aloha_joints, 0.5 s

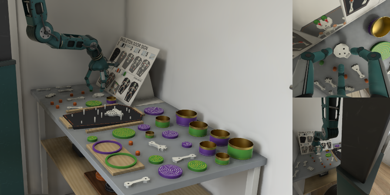R joints 6 2 80 13 -43 159, 446 -23 46, -1 -1 -100, -99 -14 1, 56, tips 0 -36 153, 32 18 152, -31 18 153. Torso joints 837. Base. Camera -854 -1375 593, 74 60 -30, 63 -77 4
[0.108, 0.031, 1.390, 0.228, -0.758, 2.776, 0.38, 0.000, -0.036, 0.153, 0.032, 0.018, 0.152, -0.031, 0.018, 0.153, 0.837, 0.000, 0.000, 0.000]

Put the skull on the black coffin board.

[0.111, 0.033, 1.371, 0.241, -0.734, 2.765, 0.38, 0.000, -0.035, 0.152, 0.032, 0.018, 0.152, -0.031, 0.018, 0.153, 0.837, 0.000, 0.000, 0.000]
